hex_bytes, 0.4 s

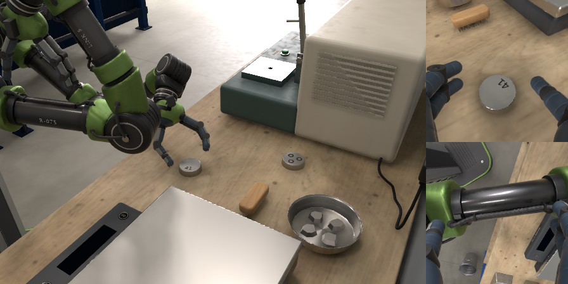R -374 359 754, -3 100 0, 98 3 -19, 126, tips 0 -75 146, 12 74 147, -12 74 147. L -74 587 787, 46 54 -70, -88 15 -46, 83, tips 0 51 146, 12 -50 147, -12 -50 147. Camera 1541, -1 58 82, 100 2 0

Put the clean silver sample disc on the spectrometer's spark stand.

80080080080080080000080080080080080080080080080071D83489B7FC7F97FD90180070A7E78008C27F38008C27F3
